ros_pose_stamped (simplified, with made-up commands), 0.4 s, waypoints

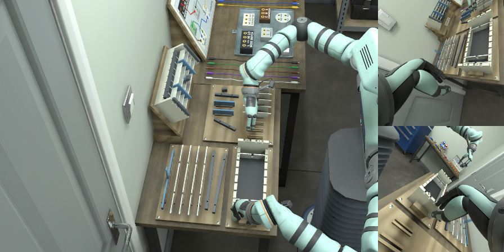R 481 -89 105, 2 19 -98, -2 98 19, 14, tips 13 26 105, 17 52 105, 3 53 105. L 478 347 189, 0 0 -100, -77 64 0, 18, tips 13 -24 105, 18 -54 105, 4 -55 105. Base. Camera 462 1104 1523, 13 -63 -76, -99 -14 -6
right_pose: {position: {x: 0.4812, y: -0.0888, z: 0.1051}, orientation: {x: -0.007, y: 0.995, z: 0.094, w: 0.011}}
right_gripper: {position: 0.0138}
right_thumb: {thumb_x: 0.0129, thumb_y: 0.0259, thumb_z: 0.1047}
right_index: {index_x: 0.0172, index_y: 0.0519, index_z: 0.1052}
right_middle: {middle_x: 0.0031, middle_y: 0.0527, middle_z: 0.1050}
left_pose: {position: {x: 0.4782, y: 0.3469, z: 0.1890}, orientation: {x: 0.423, y: -0.906, z: 0.002, w: 0.001}}
left_gripper: {position: 0.0176}
left_thumb: {thumb_x: 0.0128, thumb_y: -0.0244, thumb_z: 0.1046}
left_index: {index_x: 0.0178, index_y: -0.0544, index_z: 0.1055}
left_middle: {middle_x: 0.0035, middle_y: -0.0548, middle_z: 0.1055}
base: {forward: 0.0000, left: 0.0000, turn_left: 0.000}

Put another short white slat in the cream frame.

right_pose: {position: {x: 0.4811, y: -0.2029, z: 0.0927}, orientation: {x: -0.001, y: 0.995, z: 0.097, w: 0.002}}
right_gripper: {position: 0.0141}
right_thumb: {thumb_x: 0.0130, thumb_y: 0.0256, thumb_z: 0.1047}
right_index: {index_x: 0.0172, index_y: 0.0512, index_z: 0.1053}
right_middle: {middle_x: 0.0032, middle_y: 0.0533, middle_z: 0.1051}
left_pose: {position: {x: 0.4781, y: 0.3466, z: 0.1892}, orientation: {x: 0.424, y: -0.906, z: 0.001, w: 0.001}}
left_gripper: {position: 0.0181}
left_thumb: {thumb_x: 0.0129, thumb_y: -0.0240, thumb_z: 0.1047}
left_index: {index_x: 0.0177, index_y: -0.0547, index_z: 0.1055}
left_middle: {middle_x: 0.0035, middle_y: -0.0550, middle_z: 0.1056}
